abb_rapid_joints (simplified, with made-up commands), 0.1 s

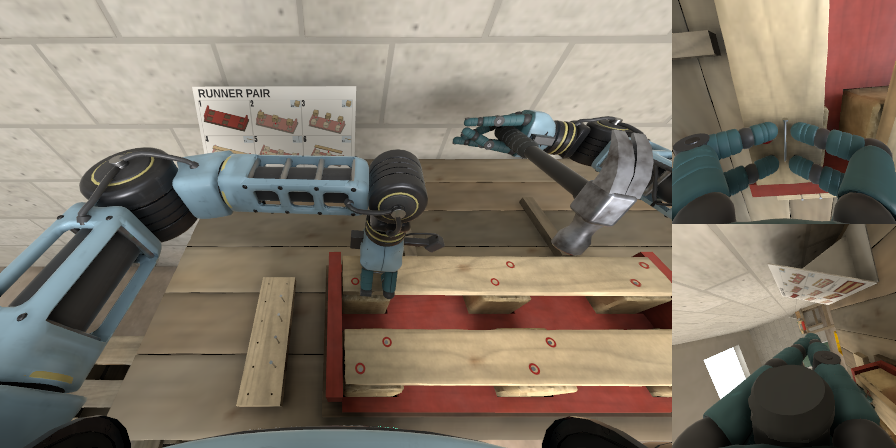R joints 89 61 -97 62 5 75 -79, 587 -273 236, 25 97 0, -31 8 -95, 0, tips 19 22 128, 19 30 141, -19 5 138, -19 -12 140. L joints 89 5 -87 100 -91 93 -90, 351 -73 71, 0 0 -100, -100 9 0, 10, tips 19 13 109, 19 -13 109, -19 -12 109, -19 13 109. Torso joints 607. Base. Head 0 50. Camera 131 -3 490, 63 0 -77, 0 -100 0
T_ROB_R: MoveAbsJ [88.6,61.0,-96.6,62.4,5.1,74.6,-78.9], v10, fine, tool0;
T_ROB_R: g_MoveTo 0.0;
T_ROB_R: Set_thumb [18.6,21.5,127.9];
T_ROB_R: Set_index [18.6,30.5,141.3];
T_ROB_R: Set_middle [-18.6,5.4,137.9];
T_ROB_R: Set_ring [-18.6,-11.7,140.1];
T_ROB_L: MoveAbsJ [89.0,5.3,-87.5,100.3,-90.5,92.6,-90.1], v10, fine, tool0;
T_ROB_L: g_MoveTo 10.3;
T_ROB_L: Set_thumb [18.6,13.2,108.7];
T_ROB_L: Set_index [18.6,-13.2,108.6];
T_ROB_L: Set_middle [-18.6,-12.4,108.6];
T_ROB_L: Set_ring [-18.6,12.6,108.7];
Set_torso [607.0];
Set_base [0.0,0.0,0.0];
Set_head [0.1,50.4];

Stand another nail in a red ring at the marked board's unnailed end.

T_ROB_R: MoveAbsJ [89.5,61.2,-97.3,62.7,4.5,74.5,-75.9], v40, fine, tool0;
T_ROB_R: Set_thumb [18.6,55.3,90.2];
T_ROB_R: Set_index [18.6,-29.6,119.7];
T_ROB_R: Set_middle [-19.6,-4.2,135.0];
T_ROB_R: Set_ring [-18.6,-11.7,139.9];
T_ROB_L: MoveAbsJ [89.4,3.8,-87.1,99.1,-90.2,92.9,-89.9], v60, fine, tool0;
T_ROB_L: g_MoveTo 11.2;
T_ROB_L: Set_thumb [18.6,13.2,108.9];
T_ROB_L: Set_index [18.6,-13.7,108.8];
T_ROB_L: Set_middle [-18.6,-13.2,109.0];
T_ROB_L: Set_ring [-18.6,13.4,109.0];
Set_base [0.0,-0.1,0.0];
Set_head [0.0,50.4];
